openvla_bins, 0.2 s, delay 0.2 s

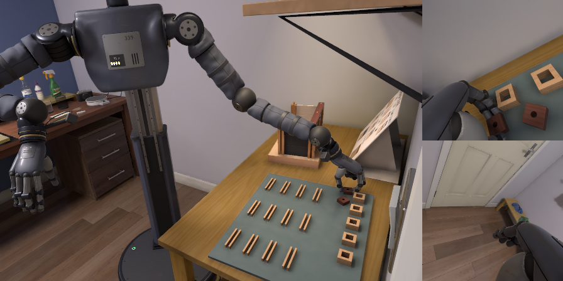R -430 140 770, 9 90 42, 12 41 -90, 96, tips 15 -12 123, 21 106 124, 4 106 125, -13 107 122, -28 104 102. L 489 173 1049, 11 91 41, -94 -5 34, 24, tips 15 -26 124, 24 -65 125, 6 -65 125, -9 -41 58, -21 -39 53. Base. Camera 664, -9 -90 -42

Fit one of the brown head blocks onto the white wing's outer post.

128 128 128 128 128 128 255 128 128 128 128 128 128 128 128 128 128 128 128 128 128 128 124 94 124 128 128 128 25 128 128 128 128 128 128 128 128 128 128 128 128 128 128 128 128 128 128
